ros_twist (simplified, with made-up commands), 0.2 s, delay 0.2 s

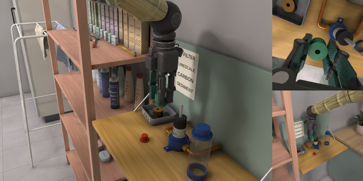R 834 -432 156, 0 1 -100, -11 -99 -1, 35. Camera 403 -951 482, 50 76 -42, 84 -55 0

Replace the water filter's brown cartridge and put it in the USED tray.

twist: {linear: {x: 0.035, y: -0.109, z: 0.023}, angular: {x: 0.00, y: 0.00, z: 0.00}}
gripper: {position: 0.000}
